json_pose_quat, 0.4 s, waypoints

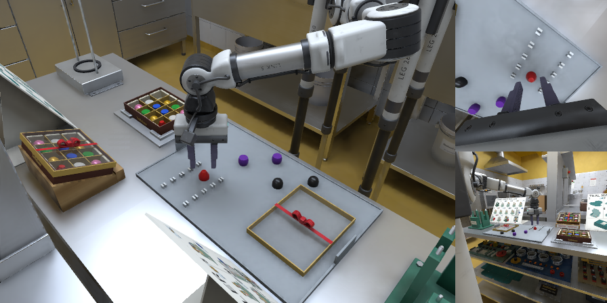R 773 -53 59, 0 0 -100, 66 -75 0, 37. Camera 1209 397 604, -59 -50 -63, -66 75 1
{"arm": {"position": [0.773, -0.053, 0.059], "rotation": [0.000, -0.936, -0.353, 0.002], "gripper": 0.037}}

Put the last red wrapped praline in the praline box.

{"arm": {"position": [0.772, -0.054, 0.053], "rotation": [0.000, -0.935, -0.354, 0.000]}}
